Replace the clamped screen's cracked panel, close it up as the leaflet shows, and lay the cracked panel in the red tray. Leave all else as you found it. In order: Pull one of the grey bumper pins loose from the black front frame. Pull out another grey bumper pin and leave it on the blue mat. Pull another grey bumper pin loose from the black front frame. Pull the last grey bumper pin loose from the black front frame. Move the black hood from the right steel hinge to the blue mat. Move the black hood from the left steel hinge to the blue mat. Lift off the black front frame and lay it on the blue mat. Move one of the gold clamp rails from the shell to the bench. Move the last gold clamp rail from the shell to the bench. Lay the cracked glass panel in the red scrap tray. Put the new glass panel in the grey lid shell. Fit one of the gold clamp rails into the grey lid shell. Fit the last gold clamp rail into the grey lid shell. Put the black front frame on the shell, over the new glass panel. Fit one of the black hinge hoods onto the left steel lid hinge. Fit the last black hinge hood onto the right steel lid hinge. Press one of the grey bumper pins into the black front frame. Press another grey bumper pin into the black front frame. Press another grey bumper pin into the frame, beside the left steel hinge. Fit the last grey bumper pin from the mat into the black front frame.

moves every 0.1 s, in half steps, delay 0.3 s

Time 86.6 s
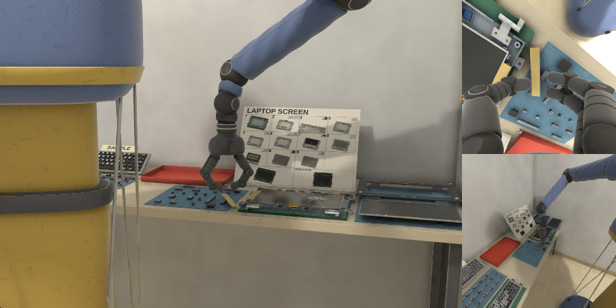C510 R497598655500600500402500478024t500476658i515522660m485522660e575452609

hold
hold
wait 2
R499498498
hold
hold
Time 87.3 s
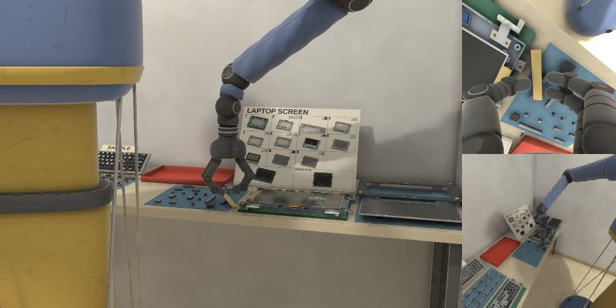C510 R498600654500600500402500480024t500476658i515522660m485522660e575453608

R499498498503498501500
R501498497507496506500
R503500497509490511500
R505502496513486514500
R502500495513488514500
R500500496509492511500
R499506498
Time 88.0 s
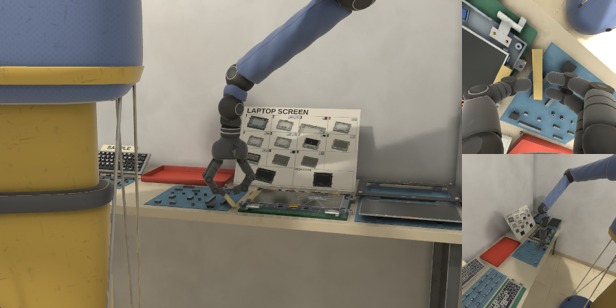C510 R498601654496600503403497476024t500476658i515522660m485522660e577452604

R497514499
R497516499
R499514498
R499512498
R498508496
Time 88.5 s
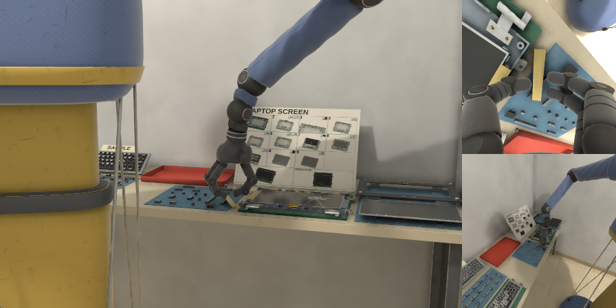C510 R499603654488599509405492470024t500476658i515522660m485522660e580451598

hold
R498500496
Rt500505500i500496500m500496500
Rt500506500i500495500m500495500
Rm500495500
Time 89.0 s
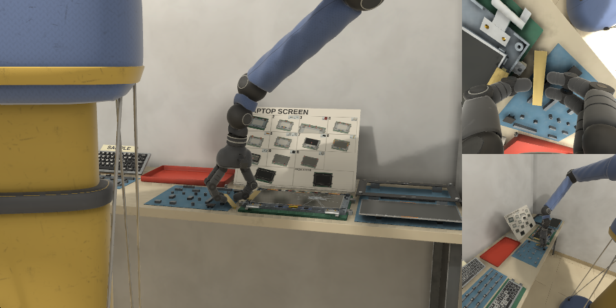C510 R499606654489599509405492470024t500476658i515522660m485522660e579453598

Rt500503500i500495500m500495500
Rt500498500i500499500m500498500
Rt500500499m500499499
Rt500501499i500499499m500499499
R499496498t500503499i500498499m500498499
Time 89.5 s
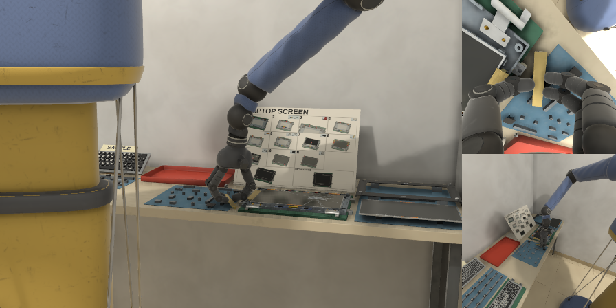C510 R499606654488599509405492470014t500481659i515518660m485517660e579453598

R499492498
R497488499m500498499
R497486499i500498500
R499484498m500498500
R499482498
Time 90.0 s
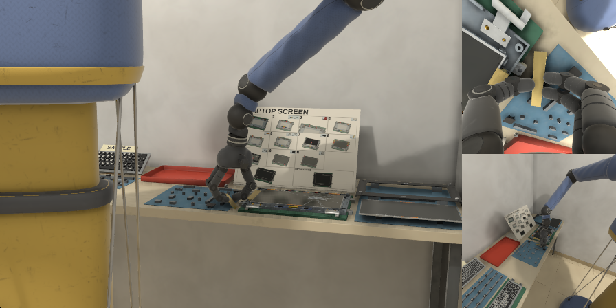C510 R499606654488599509405492470012t500482658i515516659m485516660e580453598

R499480498t500502499
R497480499i500498499m500498499
R497484499
hold
hold
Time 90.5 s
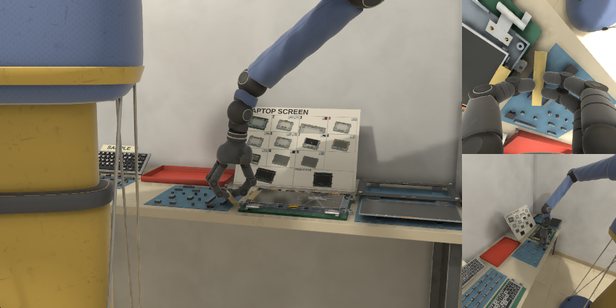C510 R499602654488599509405492470011t500482658i515515660m485515660e581451597

hold
R499490498e501490502
R497482499e502490499
R495478498500498500500e503490497
R491478500500496500500
R474480505499490498500
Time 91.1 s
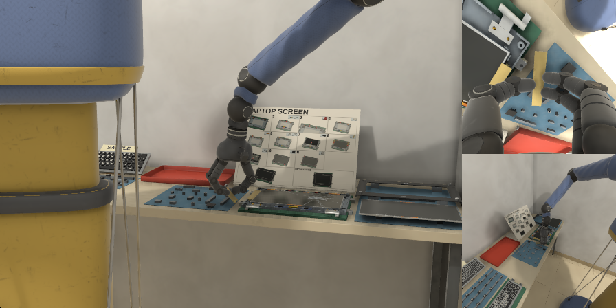C510 R499600654488599509405491470010t500482658i515515660m485514660e581450596

R452484510498484496500
R425490518499474494500
R404494525499466494500
R393496525499464494500e439526601
R391496526499462494500e430522605
